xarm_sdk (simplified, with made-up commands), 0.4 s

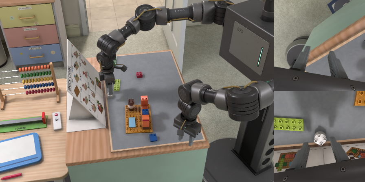R 645 -393 862, 0 0 -100, 22 98 0, 48. L 499 99 872, 0 0 -100, 37 -93 0, 42. Base. Camera 1137 901 2035, -34 -68 -65, -88 47 -2
right.set_servo_cartesian([645.0, -392.6, 861.7, -179.9, -0.2, 167.5])
right.set_gripper_position(374)
left.set_servo_cartesian([498.8, 99.4, 872.0, 180.0, 0.1, 21.9])
left.set_gripper_position(328)
base.move(0.0, 0.0, 0.0)

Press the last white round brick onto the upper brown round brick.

right.set_servo_cartesian([645.9, -390.6, 841.3, -179.9, -0.1, 168.1])
left.set_servo_cartesian([498.8, 99.3, 872.1, 180.0, 0.2, 21.9])
